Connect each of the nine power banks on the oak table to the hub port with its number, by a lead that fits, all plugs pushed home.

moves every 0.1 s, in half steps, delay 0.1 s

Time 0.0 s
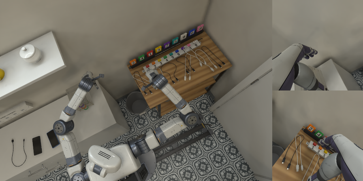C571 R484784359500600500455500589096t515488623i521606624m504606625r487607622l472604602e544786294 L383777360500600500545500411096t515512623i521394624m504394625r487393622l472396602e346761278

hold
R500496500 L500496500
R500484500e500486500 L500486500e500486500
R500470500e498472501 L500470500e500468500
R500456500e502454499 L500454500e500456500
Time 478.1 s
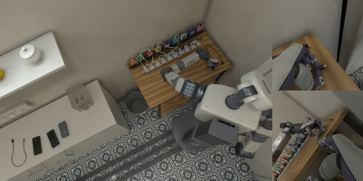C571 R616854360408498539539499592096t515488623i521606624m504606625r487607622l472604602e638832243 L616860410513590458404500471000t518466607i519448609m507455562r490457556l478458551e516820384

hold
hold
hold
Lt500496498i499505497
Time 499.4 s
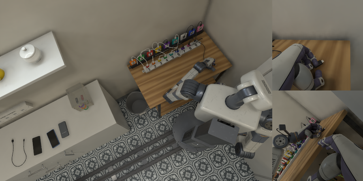C571 R616854360408498539539499592096t515488623i521606624m504606625r487607622l472604602e638832243 L616859417547588495454520413004t518467607i518440607m506457574r490460566l478461560e520839345

L504506505i500499501
hold
Li499498502
L500506500i499497503
hold
Li499496503
Rt517509502i501507497m500503500r500501500
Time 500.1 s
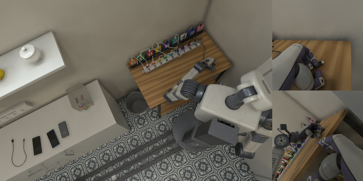C571 R616854360408498539539498592096t515488623i521606624m504606625r487607622l472604602e638832243 L616859417547588496454520413003t518467607i518441606m506457574r490460566l478461560e520839346

Rt548539497i502520490m500516497r499508497l499502499
Rt560569479i504529482m500529491r498521491l496506496 Li499495504
Rt539589459i505531476m500538481r496526486l492512490
Rt500581455m500530481r496527481l490514487
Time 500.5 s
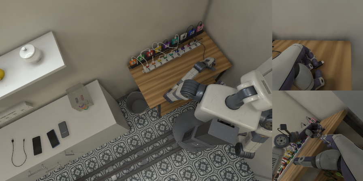C571 R616854360408498539539498592079t571534615i524628612m504628620r486621616l470607600e638832243 L616859417547588496454521413004t518467607i518440607m506457574r490460566l478461560e520839346

Rt482552469m501516488r497517486l492513487
Rt481526484i501503496m501505495r499506495l496506493 Li499496503
Rt491506499i501501499m500492507r500498502l498503496 L500508500
Rt494494509i502492507m500450522r501476516l500494505
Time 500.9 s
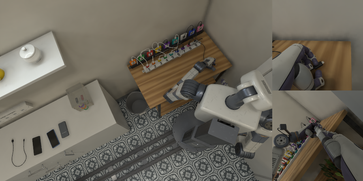C571 R616854360408498539539498592028t561602575i526639602m505651605r483641602l462618591e638832243 L616859417547588496454521413005t518467607i518438608m506457574r490460566l478461560e520839346

Rt489486516i503483513m500403501r504424513l505457514 Li499498503
Rt479481516i502480514m501403459r507401474l514425493
Rt475484511i501484510m502439442r506425441l516429459
Rt479493505i500492504m501482459l517464449 Li499499502
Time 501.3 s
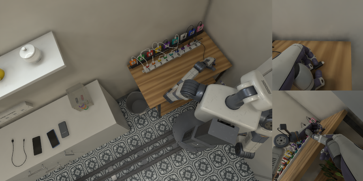C571 R616854360408498539539498592000t550585594i529618619m505546594r488549602l463553599e638832243 L616859417548588496454521413005t518467607i518438608m506457574r490460566l478461560e521839346

Rt487495501i500496501m500498486l506495468
Rt491495499i501496501m500500493l499500490
R501498502500500497500t496494495i501499500m500501495r500500498l500500498 Li499499502
R504490507501498489500t499493496i501500499l500500498e534502498
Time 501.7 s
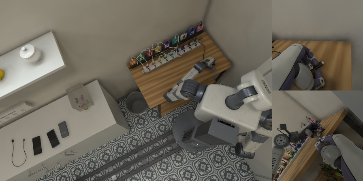C571 R616854360408498539539498592000t535584597i528608623m506540566r490537560l478537556e638832243 L616859417548588496454521413005t518467607i518438608m506457574r490460566l478461560e521839346

R509482514502494477500t499498500i501503498e571502499 Li499500502
R512472518502490465500t499498499e596502504 Li499500501
R515466521503488456500i500504497
R515462524503488453500i500504497 Li499500501
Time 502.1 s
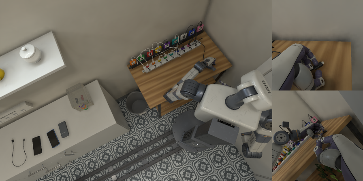C571 R618851362407514534533491594000t533579595i528606624m506540564r490537559l478537554e649833243 L616859418548588496454521413005t518467607i518438608m506457574r490460566l478461560e521839346

R513460525505488452500i500504497
R513462525505488455500i501504497
R512464524505488455500i501504497e533510537
R513466525503488453500i501504497 Li500501501
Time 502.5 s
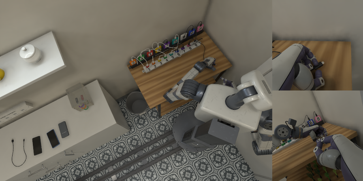C571 R621844367413542528521479596000t533578594i528606624m506540564r490537559l478537554e666833248 L616859418547588496454521413005t518467607i518438608m506457574r490460566l478461560e521839346

R513470528505488452500i500504497
R517480533505488452500i500504497
R518490537503490453500i500504497
R522502546503490453500i501504497
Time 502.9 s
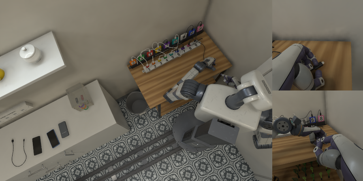C571 R623840371426564523507473596000t533578594i528606624m506540564r490537559l478537554e670836258 L616859418548588496454521413004t518467607i518439608m506457574r490460566l478461560e521839346

R523510554505488452500i501504497 Li499501500
R500502500500500500500i501504497 L501500502500500500500
Ri501504497
Ri500503498
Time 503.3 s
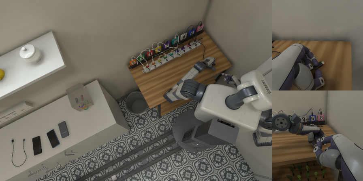C571 R625840374433570522502472596000t533578594i528606624m506540564r490537559l478537554e671837262 L616859418547588496454521413004t518467607i518439608m506457574r490460566l478461560e521839346

Ri500503498
Ri500504497
Ri501504497
Ri501504497 L501500504
Ri501504497 L502500509
L502500512
Ri500504497 L502500509
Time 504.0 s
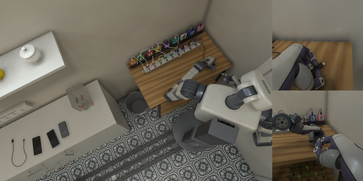C571 R625840374432570522502472596000t533578594i528606624m506540564r490537559l478537554e671837262 L617859419548588496454521413004t518467607i518440608m506457574r490460566l478461560e521839347

Ri500504497 Li500500499
Ri500504497
Ri501504497
Ri501504497
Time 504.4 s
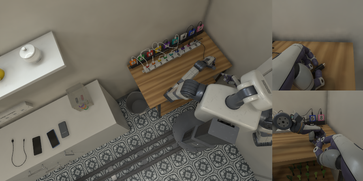C571 R625840374432570522502472596000t533578594i528606624m506540564r490537559l478537554e671837262 L617859420547588496454521413004t518467607i518440607m506457574r490460566l478461560e521839348

Ri501504497
Ri500504497
R499500498500500503500i500504497 L500500500500498500500
R496500488499502514500i500504497 L500496500502494499500
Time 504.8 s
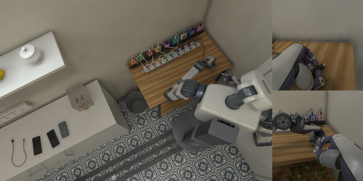C571 R625840374432570522502472596000t533578594i528606624m506540564r490537559l478537554e671837262 L617859420548588496454521413004t518467607i518439607m506457574r490460566l478461560e521839348

R491504476497506528500i501504497 L500494497502488499500
R489516470496510539500i501504497 L501492494503482500500
R489526470498512545500i501504497 L499492493503478500500
R488534473497512547500i501504497 L498494491504476499500e526510456
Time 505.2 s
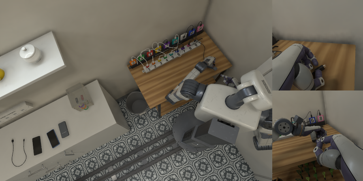C571 R622841370421556524512475596000t533578594i528606624m506540564r490537559l478537554e670835256 L617858419548588502463522410004t518467607i518439607m506457574r490460566l478461560e524841343

R488536476497512547500i500504497e486486460 L500498490503476497500e515506465
R488538479495512548500i500504497e467492465 L502500490502478499500e513504471
R487538477495512548500i500504497e441498468 L501502492502484499500e512504477
R487536477495512548500i501504497 L501502494503490500500e501500492
